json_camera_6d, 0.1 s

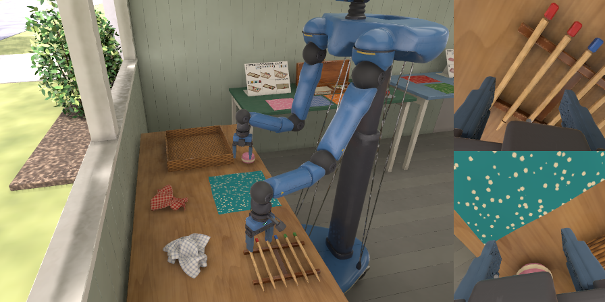R 83 25 1650, 1 88 47, -98 -7 16, 72. L 118 332 1128, 2 88 48, 83 -28 48, 76. Base. Camera 929, -2 -88 -48
{"right": {"position": [0.083, 0.025, 1.650], "rotation": [-0.172, 0.470, -0.866, -0.985, -0.069, 0.158], "gripper": 0.072}, "left": {"position": [0.118, 0.332, 1.128], "rotation": [-0.553, -0.390, 0.736, 0.833, -0.279, 0.478], "gripper": 0.076}, "base": [0.000, 0.000, 0.000]}

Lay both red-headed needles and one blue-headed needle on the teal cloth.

{"right": {"position": [0.096, 0.024, 1.663], "rotation": [-0.042, 0.475, -0.879, -0.999, -0.007, 0.044], "gripper": 0.067}, "left": {"position": [0.121, 0.343, 1.124], "rotation": [-0.440, -0.423, 0.793, 0.898, -0.226, 0.378], "gripper": 0.076}, "base": [0.000, 0.000, 0.000]}
